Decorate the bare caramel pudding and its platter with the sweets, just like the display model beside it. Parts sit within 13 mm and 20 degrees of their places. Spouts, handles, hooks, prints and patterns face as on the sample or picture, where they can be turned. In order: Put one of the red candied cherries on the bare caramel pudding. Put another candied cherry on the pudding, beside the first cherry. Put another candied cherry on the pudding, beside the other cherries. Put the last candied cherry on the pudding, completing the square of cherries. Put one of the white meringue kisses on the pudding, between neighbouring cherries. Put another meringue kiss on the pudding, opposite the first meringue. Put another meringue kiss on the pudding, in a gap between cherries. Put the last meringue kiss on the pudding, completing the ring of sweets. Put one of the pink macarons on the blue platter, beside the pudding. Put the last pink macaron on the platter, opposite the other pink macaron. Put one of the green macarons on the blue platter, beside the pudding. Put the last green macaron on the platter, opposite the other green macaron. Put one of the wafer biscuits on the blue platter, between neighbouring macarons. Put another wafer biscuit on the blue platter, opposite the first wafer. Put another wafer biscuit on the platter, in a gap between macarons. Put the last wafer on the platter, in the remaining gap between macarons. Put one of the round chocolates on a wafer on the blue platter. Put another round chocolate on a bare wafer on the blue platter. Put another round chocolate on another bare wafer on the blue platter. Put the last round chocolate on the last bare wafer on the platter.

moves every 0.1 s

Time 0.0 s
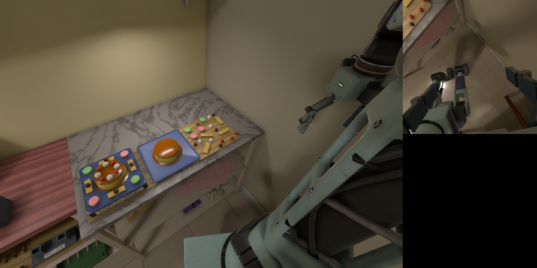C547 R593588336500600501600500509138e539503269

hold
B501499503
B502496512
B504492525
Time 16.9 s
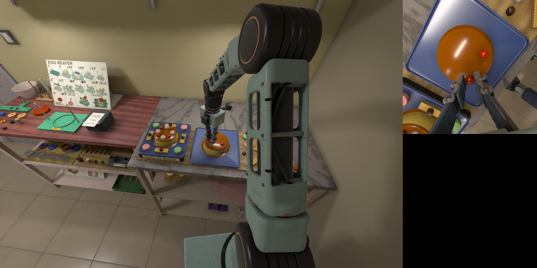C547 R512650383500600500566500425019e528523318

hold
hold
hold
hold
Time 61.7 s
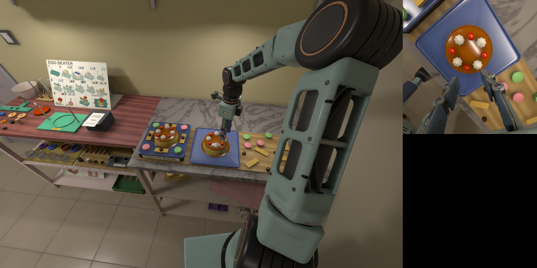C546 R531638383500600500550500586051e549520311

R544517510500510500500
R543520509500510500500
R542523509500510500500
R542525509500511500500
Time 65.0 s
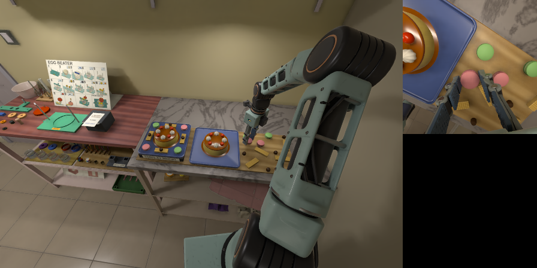C547 R561654388500600500579500562040e561532319

R468465491500508500500
R459471489500508500500e479479485
R455480487499508500500e479483488
R453488486499508500500e477487492
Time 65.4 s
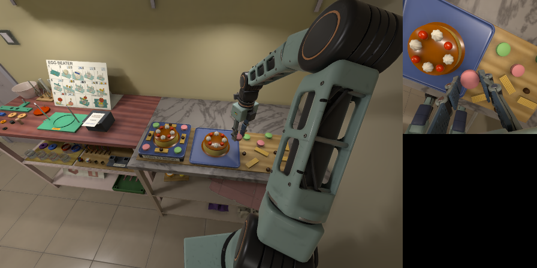C547 R543643383500600500586500552040e552522313

R450492486499508500500e476490493
R450496486500508500500e477492495
R450500486500508500500
R450503487500508500500
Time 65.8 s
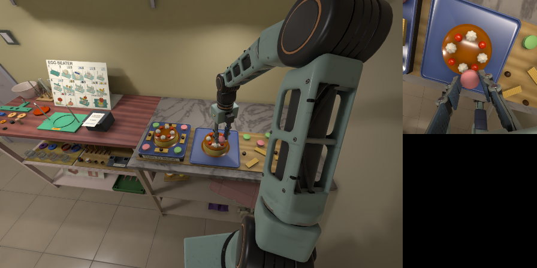C547 R524642378501600501591499542040e541518311

R451507487499508500500
R453513487499508501500
R455520487500508501500
R464528490500508500500
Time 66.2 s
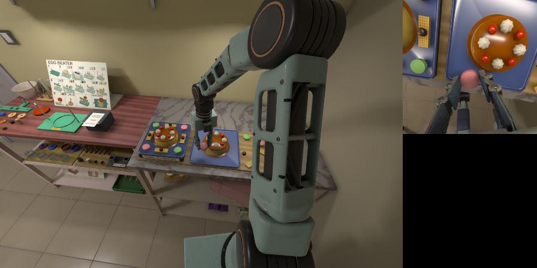C547 R501649372500600500596500529040e531519313

R474533493500508500500
R485531496500507501500
R493523498500506501500
R499512499
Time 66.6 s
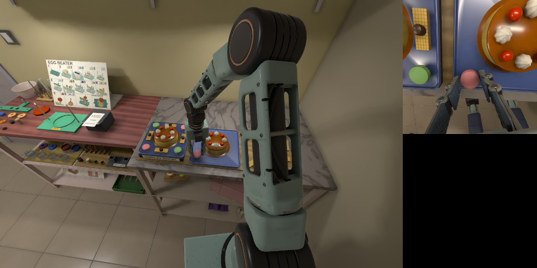C547 R495660370500600499598500520040e525525320

R500504500501502500500
hold
hold
hold
R501505500
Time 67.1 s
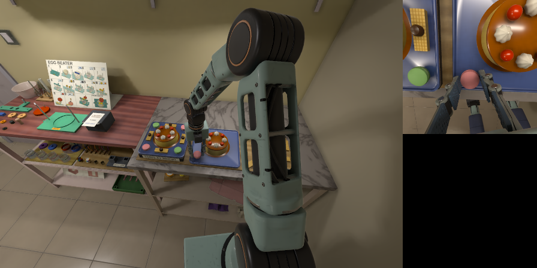C547 R495661370500600500598500519040e524525320

R501511500
R500510500
R500505500500500500510
hold
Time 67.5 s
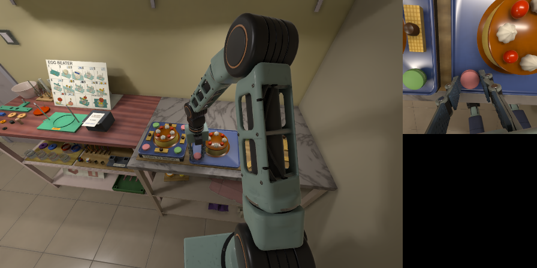C547 R495664370500600500598500519041e524527322

hold
hold
hold
hold
R500493501
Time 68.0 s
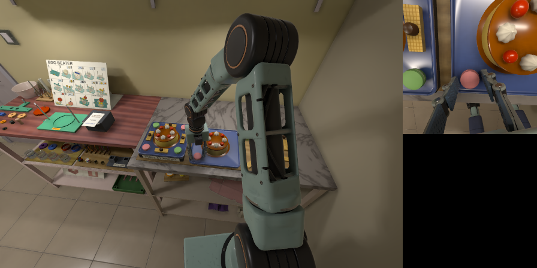C547 R495664370500600500598500519050e524527322

R501485501
R503474501
R508467501
R519463505500501500500
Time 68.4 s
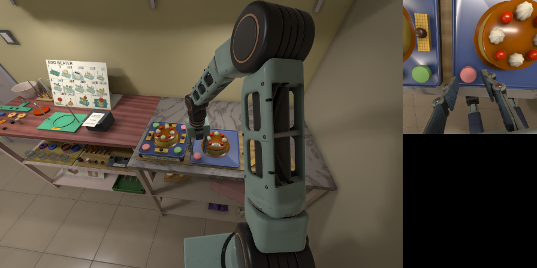C547 R497654371500600501598500519050e526522316

R530464508
R540474511499501500500
R546484513499501500500
R550494514e524501499
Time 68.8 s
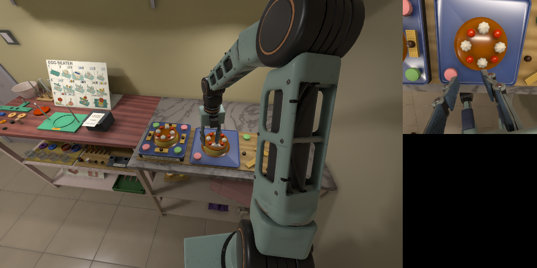C547 R513642375500600500599500517050e534517310

R550500513500502500500
R551505513
R550507514500501500500
R549510513500501500500
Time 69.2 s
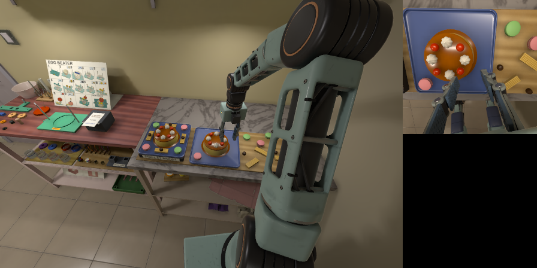C547 R535643381500600500599500515050e544520312

R549511513
R550512514500502499500
R549513514
R549514513501501500500
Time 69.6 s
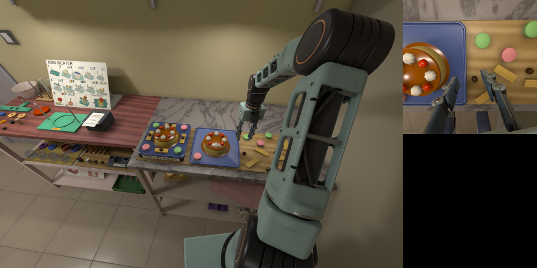C547 R557649387500600499599500513050e553526317

R549515512501501500500
R546515512
R541516512500501499500
R530516509500502499500
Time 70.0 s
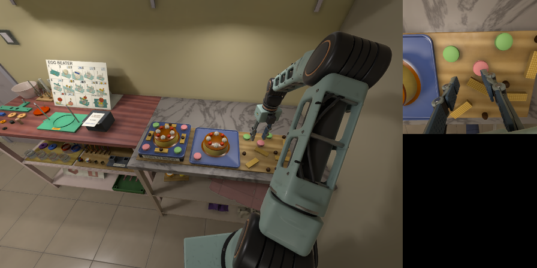C547 R576655392500600499599500512050e563535322

R519514505
R508508502
hold
R499500500501500500500
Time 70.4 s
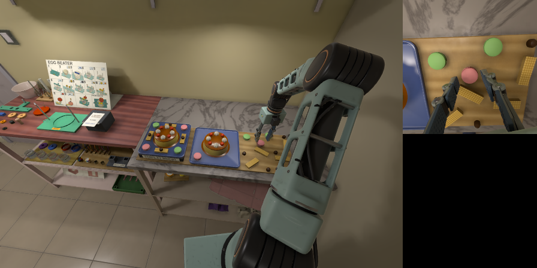C547 R582659393500600499599500511050e566539324

R499500500
hold
R500501500
R500507499e504504501
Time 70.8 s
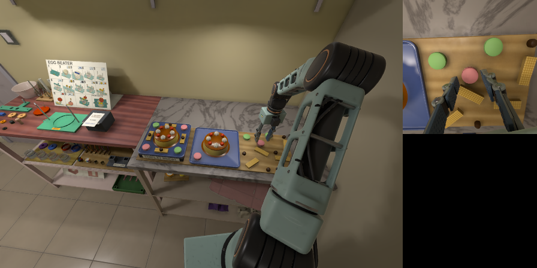C547 R582659393500600500599500511050e566538323

R501514498e506507503
R501516499
R501512500
R500507500
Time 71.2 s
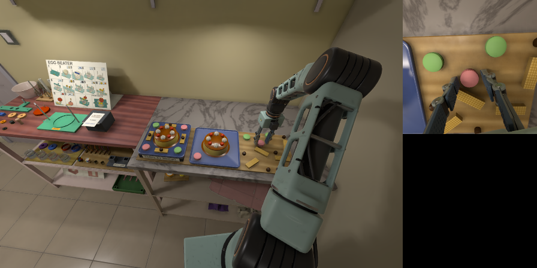C547 R582665393500600500599500511050e568541325

R500503500
hold
hold
R500500500500500500490
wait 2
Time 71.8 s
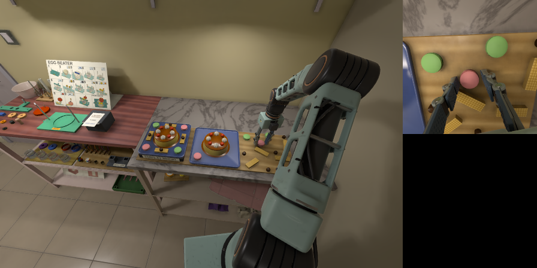C547 R582666393500600500599500511050e568542325

hold
hold
hold
hold
hold
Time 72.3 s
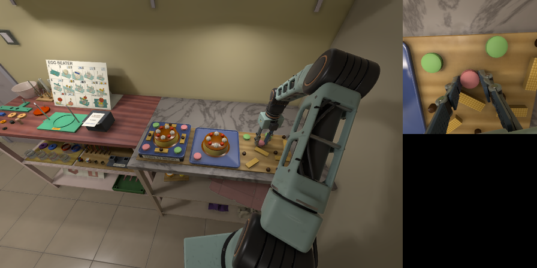C547 R582666393500600500599500511040e568542325

R500493500
R498486501
R488482505
R476482510
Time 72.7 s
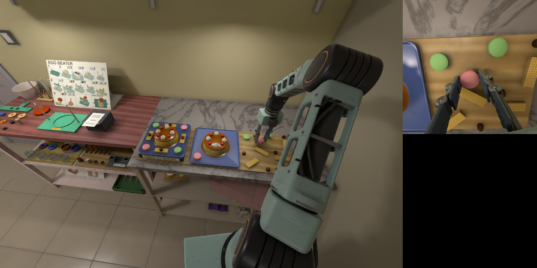C547 R578660394500600500599500511040e566539324

R465485516
R458491519
R454496519
R454499520
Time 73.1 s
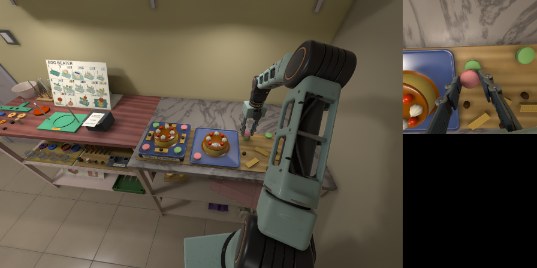C547 R560656402500600500599500511040e557538328

R456502519
R460505518500500500500
R471509513
R483512507
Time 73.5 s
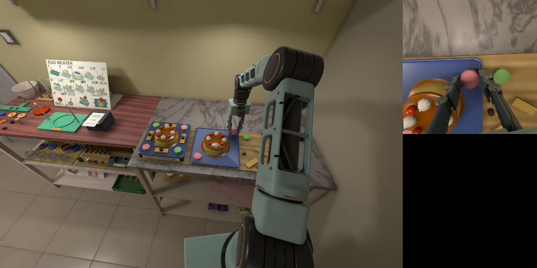C547 R546659409500600500599500511040e548543334

R493508503
hold
hold
hold
hold
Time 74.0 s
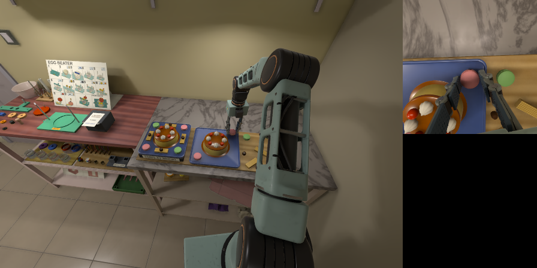C547 R544661409500600500599500511040e547544335

R501506499
R501512499
R501511499
R500505500500500500510
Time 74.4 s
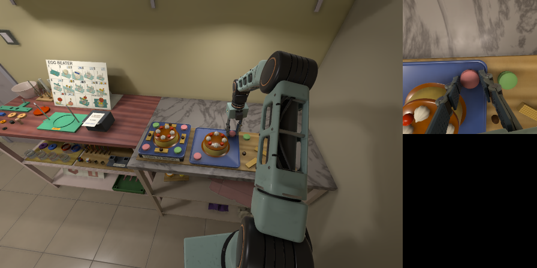C547 R545664409500600500599500511040e548546336

R500502500
hold
hold
R500500500
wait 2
R500495500
